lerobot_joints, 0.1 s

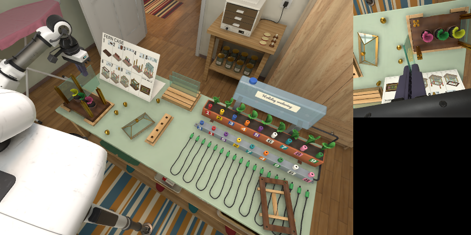R joints -84 110 64 103 -117 -109 -20, 617 199 316, 0 -1 -100, 13 99 0, 2. Torso joints 608. Base. Camera 118 -395 916, 54 15 -83, 29 -96 1
{"j1.pos": -84.1, "j2.pos": 110.1, "j3.pos": 63.9, "j4.pos": 102.6, "j5.pos": -116.9, "j6.pos": -108.9, "j7.pos": -20.4, "grip.pos": 2, "t1.pos": 607.9, "forward.pos": 0.0, "left.pos": 0.0, "turn_left.pos": 0.0}

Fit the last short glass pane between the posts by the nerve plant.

{"j1.pos": -88.2, "j2.pos": 110.0, "j3.pos": 65.4, "j4.pos": 103.9, "j5.pos": -116.3, "j6.pos": -107.4, "j7.pos": -11.1, "grip.pos": 0, "t1.pos": 608.9, "forward.pos": -0.1, "left.pos": -0.1, "turn_left.pos": 0.0}
